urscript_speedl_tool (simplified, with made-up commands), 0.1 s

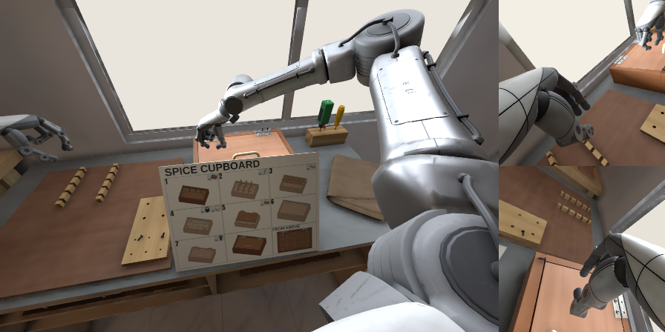R -131 417 574, 0 100 1, -99 0 16, 11, tips 16 30 122, 19 68 124, 7 47 80, -11 44 71. L -522 327 430, 25 96 15, -29 22 -93, 24, tips 15 -30 134, 26 -70 135, 6 -70 136, -11 -44 71. Base. Head -30 41. Camera 588, 0 66 75, 100 0 0

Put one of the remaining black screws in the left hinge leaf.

right: speedl(in_tool([0.126, 0.091, 0.022, 0.00, 0.01, -0.67]), a=5)
right: rq_move(241)
right: set_thumb([0.000, 0.000, 0.000])
right: set_index([0.000, 0.000, 0.000])
right: set_middle([0.000, 0.000, 0.000])
right: set_ring([0.000, 0.000, 0.000])
left: speedl(in_tool([0.000, 0.000, 0.000, 0.00, 0.00, 0.00]), a=5)
left: rq_move(196)
left: set_thumb([0.000, 0.000, 0.000])
left: set_index([0.000, 0.000, 0.000])
left: set_middle([0.000, 0.000, 0.000])
left: set_ring([0.000, 0.000, 0.000])
set_base([0.000, 0.000, 0.00])
set_head([0.00, 0.00])
